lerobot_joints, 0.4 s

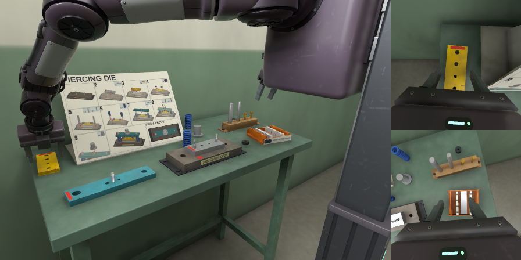R joints 137 85 -145 141 -75 -23 -21, 363 -313 183, 33 -9 -94, -28 -96 0, 60. L joints 83 50 -121 55 -30 14 -83, 644 455 38, 42 -8 -90, -19 -98 0, 70. Torso joints 827. Base. Camera -177 614 391, 67 -66 -34, -69 -72 4
{"right_j1.pos": 136.9, "right_j2.pos": 84.6, "right_j3.pos": -144.8, "right_j4.pos": 141.0, "right_j5.pos": -74.5, "right_j6.pos": -22.6, "right_j7.pos": -21.5, "right_grip.pos": 54, "left_j1.pos": 82.6, "left_j2.pos": 50.2, "left_j3.pos": -121.1, "left_j4.pos": 55.1, "left_j5.pos": -29.6, "left_j6.pos": 14.1, "left_j7.pos": -82.9, "left_grip.pos": 64, "t1.pos": 827.2, "forward.pos": 0.0, "left.pos": 0.0, "turn_left.pos": 0.0}

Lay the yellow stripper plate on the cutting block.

{"right_j1.pos": 136.9, "right_j2.pos": 84.7, "right_j3.pos": -144.8, "right_j4.pos": 141.0, "right_j5.pos": -74.6, "right_j6.pos": -22.7, "right_j7.pos": -21.5, "right_grip.pos": 54, "left_j1.pos": 78.9, "left_j2.pos": 46.4, "left_j3.pos": -120.6, "left_j4.pos": 49.2, "left_j5.pos": -27.7, "left_j6.pos": 15.8, "left_j7.pos": -82.0, "left_grip.pos": 64, "t1.pos": 827.2, "forward.pos": 0.0, "left.pos": 0.0, "turn_left.pos": 0.0}
